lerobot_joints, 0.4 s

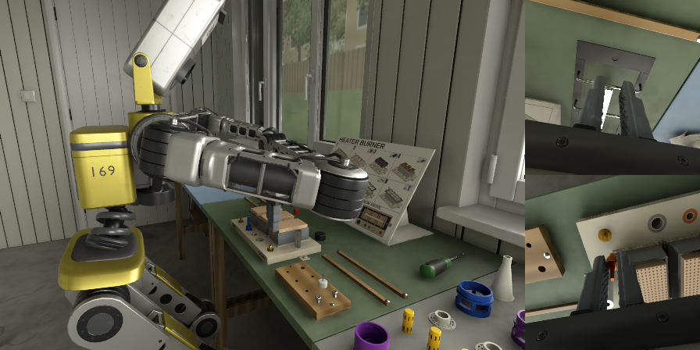R joints 77 39 -81 130 82 -97 88, 310 -109 85, 0 -1 -100, -3 100 -1, 12. L joints 96 52 -106 90 -92 71 -140, 516 293 64, 15 0 -99, -2 100 -1, 17. Torso joints 301. Base. Camera -6 -779 398, 38 89 -23, 92 -39 -1
{"right_j1.pos": 76.6, "right_j2.pos": 38.8, "right_j3.pos": -80.9, "right_j4.pos": 129.8, "right_j5.pos": 82.4, "right_j6.pos": -97.5, "right_j7.pos": 87.9, "right_grip.pos": 10, "left_j1.pos": 95.7, "left_j2.pos": 52.4, "left_j3.pos": -106.3, "left_j4.pos": 90.1, "left_j5.pos": -91.8, "left_j6.pos": 71.3, "left_j7.pos": -140.4, "left_grip.pos": 15, "t1.pos": 300.5, "forward.pos": 0.0, "left.pos": 0.0, "turn_left.pos": 0.0}

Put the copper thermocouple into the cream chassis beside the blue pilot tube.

{"right_j1.pos": 75.1, "right_j2.pos": 19.4, "right_j3.pos": -85.2, "right_j4.pos": 121.2, "right_j5.pos": 77.7, "right_j6.pos": -96.9, "right_j7.pos": 98.7, "right_grip.pos": 7, "left_j1.pos": 95.7, "left_j2.pos": 52.4, "left_j3.pos": -106.3, "left_j4.pos": 90.1, "left_j5.pos": -91.8, "left_j6.pos": 71.3, "left_j7.pos": -140.4, "left_grip.pos": 15, "t1.pos": 300.4, "forward.pos": -0.1, "left.pos": 0.0, "turn_left.pos": 0.0}
